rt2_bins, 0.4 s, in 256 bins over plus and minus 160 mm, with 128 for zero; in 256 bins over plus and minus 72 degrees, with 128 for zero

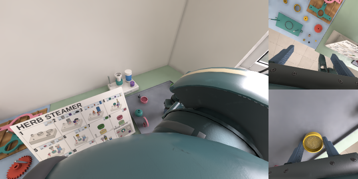R 153 -446 30, 1 0 -100, -72 -69 -1, 55. L 438 367 434, 0 0 -100, 0 -100 0, 110. Base. Head -43 46. Camera 88 -55 577, 51 -48 -72, -68 -73 0

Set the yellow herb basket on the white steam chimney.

0 150 132 141 129 128 128 136 128 128 128 128 128 128 0 128 128 128 128 128
